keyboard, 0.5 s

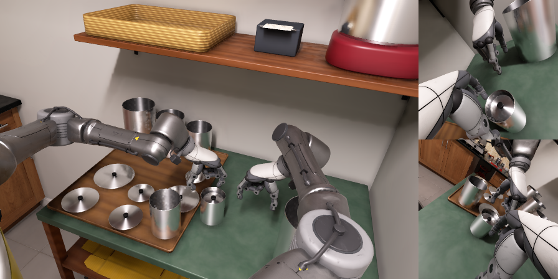R 167 608 651, 0 100 0, -88 0 48, 56, tips 10 1 134, 16 100 135, 7 47 81, -11 43 72. L 23 612 716, 3 100 -2, -97 3 -25, 43, tips 12 -9 131, 16 -90 132, 6 -47 80, -11 -43 71. Base. Camera 733, 3 52 85, 100 -5 0

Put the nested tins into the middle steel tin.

R> a27 f4 w7 x1 L> a17 f2 w9 i1 e16 z13 thumb -1 5 1 index 0 -10 2
